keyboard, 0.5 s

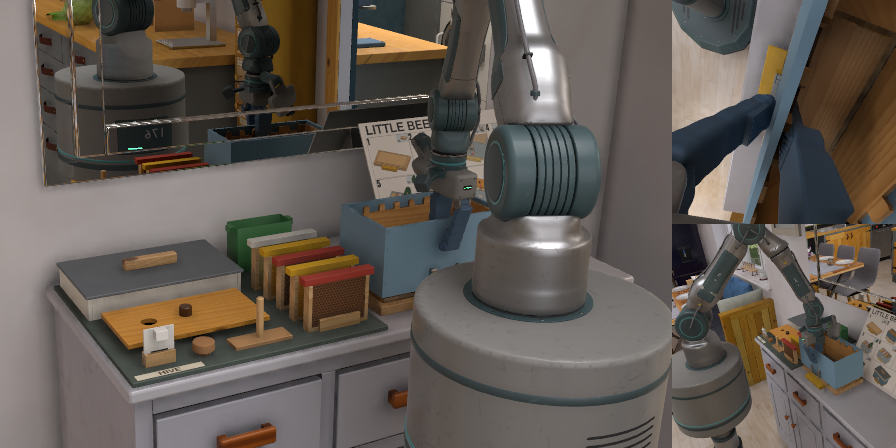R 213 636 1714, -1 100 -1, -51 0 86, 12. Base. Camera 748, 1 33 94, 100 -3 0

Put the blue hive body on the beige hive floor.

> f10 x5
